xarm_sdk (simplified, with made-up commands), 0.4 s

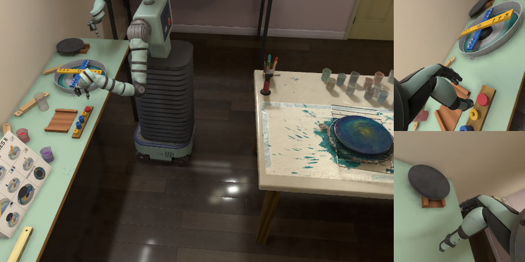R 474 -139 165, 0 1 -100, 71 -70 0, 81, tips 13 -10 103, 18 89 104, 3 90 105. L 322 486 125, 1 0 -100, -93 38 -1, 48, tips 13 -9 104, 18 -70 105, 4 -70 105. Base. Camera -535 1916 1376, 10 -70 -71, -99 -14 0
right.set_servo_cartesian([474.1, -139.1, 164.9, -179.8, -0.3, 45.3])
right.set_gripper_position(850)
right.move_thumb(12.6, -10.4, 103.3)
right.move_index(17.8, 89.0, 104.3)
right.move_middle(3.4, 89.6, 105.3)
left.set_servo_cartesian([321.8, 486.1, 125.3, -179.5, -0.1, -112.1])
left.set_gripper_position(507)
left.move_thumb(12.9, -9.1, 104.2)
left.move_index(17.7, -69.8, 105.4)
left.move_middle(3.6, -69.8, 104.8)
base.move(0.0, 0.0, 0.0)

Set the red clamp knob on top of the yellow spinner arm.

right.set_servo_cartesian([474.3, -139.2, 165.0, -179.8, -0.3, 45.3])
left.set_servo_cartesian([319.9, 489.9, 80.4, -180.1, -0.1, -111.4])
left.set_gripper_position(505)
left.move_thumb(13.1, -8.8, 104.2)
left.move_index(17.6, -69.4, 105.4)
base.move(0.0, 0.2, 0.0)
